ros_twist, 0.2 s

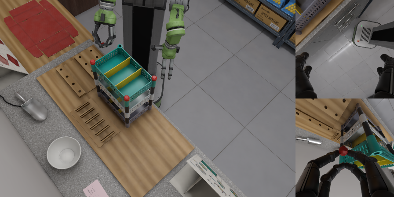R 462 -129 308, 64 -4 -76, 7 100 0, 16, tips 19 -19 145, 18 13 146, -18 5 145, -18 -4 146. L 388 166 131, 1 -7 -100, -99 -15 0, 126, tips 18 91 135, 18 -91 135, -18 -92 135, -18 91 135. Base. Camera 1185 105 1184, -48 0 -88, -12 99 6

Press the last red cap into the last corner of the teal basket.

right_twist: {linear: {x: 0.000, y: 0.196, z: 0.131}, angular: {x: -0.03, y: 0.01, z: 0.36}}
right_gripper: {position: 0.001}
right_thumb: {thumb_x: 0.000, thumb_y: 0.000, thumb_z: 0.000}
right_index: {index_x: 0.000, index_y: 0.000, index_z: 0.000}
right_middle: {middle_x: 0.000, middle_y: 0.000, middle_z: 0.000}
right_ring: {ring_x: 0.000, ring_y: 0.000, ring_z: 0.000}
left_twist: {linear: {x: 0.000, y: 0.000, z: 0.000}, angular: {x: 0.00, y: 0.00, z: 0.00}}
left_gripper: {position: 0.126}
left_thumb: {thumb_x: 0.000, thumb_y: 0.000, thumb_z: 0.000}
left_index: {index_x: 0.000, index_y: 0.000, index_z: 0.000}
left_middle: {middle_x: 0.000, middle_y: 0.000, middle_z: 0.000}
left_ring: {ring_x: 0.000, ring_y: 0.000, ring_z: 0.000}
cmd_vel: {linear: {x: 0.000, y: 0.000}, angular: {z: 0.00}}
